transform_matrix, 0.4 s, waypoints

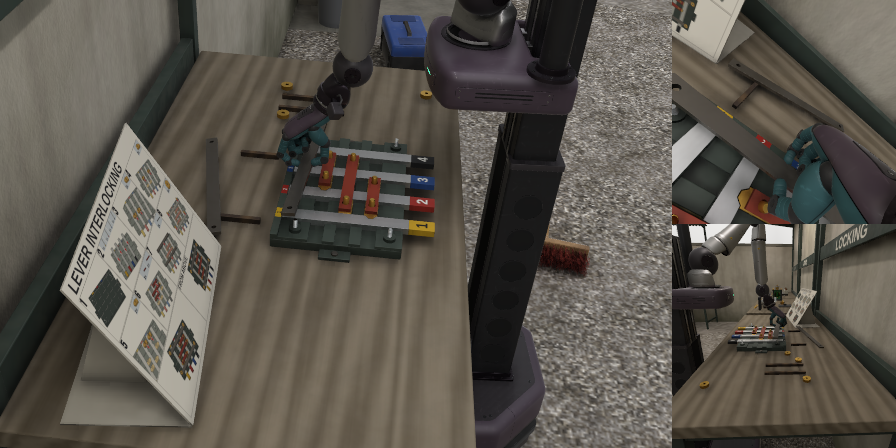R 389 141 67, -15 2 -99, 98 -8 -15, 11, tips 18 28 108, 18 64 109, 6 45 63, -10 43 56, -22 42 51. Base. Camera 354 1506 951, -2 -80 -60, -100 -1 5
matrix: 0.083 0.985 -0.153 0.389 0.997 -0.081 0.015 0.141 0.003 -0.154 -0.988 0.067; gripper: 0.011; thumb: 0.018 0.028 0.108; index: 0.018 0.064 0.109; middle: 0.006 0.045 0.063; ring: -0.010 0.043 0.056; little: -0.022 0.042 0.051
base: 0.000 0.000 0.000

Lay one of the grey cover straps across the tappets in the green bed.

matrix: 0.032 0.981 -0.192 0.389 0.999 -0.035 -0.012 0.140 -0.019 -0.191 -0.981 0.060; gripper: 0.000; thumb: 0.019 0.046 0.098; index: 0.022 0.047 0.098; middle: 0.006 0.044 0.063; little: -0.021 0.041 0.051
